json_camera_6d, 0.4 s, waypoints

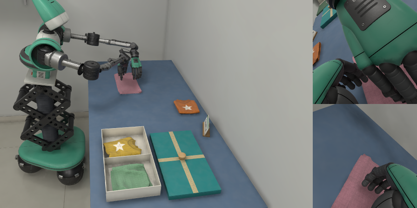R -269 -208 2088, -6 85 52, -25 -52 82, 58, tips 15 10 124, 21 83 125, 4 83 126, -13 84 122, -28 86 109. L -172 -215 2116, -8 85 51, -25 -52 82, 58, tips 15 -10 124, 21 -83 125, 4 -84 125, -12 -84 122, -28 -86 109. Base. Camera 990, 7 -85 -52
{"right": {"position": [-0.269, -0.208, 2.088], "rotation": [-0.967, 0.076, -0.243, -0.247, -0.517, 0.820], "gripper": 0.058, "thumb": [0.015, 0.010, 0.124], "index": [0.021, 0.083, 0.125], "middle": [0.004, 0.083, 0.126], "ring": [-0.013, 0.084, 0.122], "little": [-0.028, 0.086, 0.109]}, "left": {"position": [-0.172, -0.215, 2.116], "rotation": [-0.966, 0.065, -0.252, -0.249, -0.516, 0.820], "gripper": 0.058, "thumb": [0.015, -0.010, 0.124], "index": [0.021, -0.083, 0.125], "middle": [0.004, -0.084, 0.125], "ring": [-0.012, -0.084, 0.122], "little": [-0.028, -0.086, 0.109]}, "base": [0.000, 0.000, 0.000]}

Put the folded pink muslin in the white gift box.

{"right": {"position": [-0.267, -0.172, 2.111], "rotation": [-0.969, 0.070, -0.237, -0.238, -0.524, 0.818], "gripper": 0.058, "thumb": [0.015, 0.011, 0.124], "index": [0.021, 0.084, 0.125], "middle": [0.004, 0.084, 0.126], "ring": [-0.013, 0.084, 0.122], "little": [-0.028, 0.086, 0.109]}, "left": {"position": [-0.170, -0.180, 2.138], "rotation": [-0.966, 0.073, -0.248, -0.249, -0.511, 0.823], "gripper": 0.059, "thumb": [0.015, -0.010, 0.124], "index": [0.021, -0.084, 0.125], "middle": [0.004, -0.084, 0.125], "ring": [-0.012, -0.084, 0.122], "little": [-0.028, -0.086, 0.109]}, "base": [0.000, 0.000, 0.000]}
